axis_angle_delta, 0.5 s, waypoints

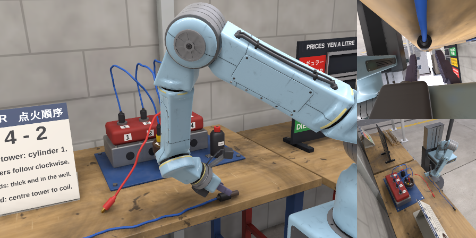R 218 -307 42, -77 -1 -64, 1 -100 1, 36. Base. Camera 615 355 489, -36 -89 -29, -92 38 -4

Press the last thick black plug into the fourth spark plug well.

position: -0.2 -0.5 -2.8; rotation: 0.56 0.23 0.80 0.3
base: 0.0 0.0 0.0
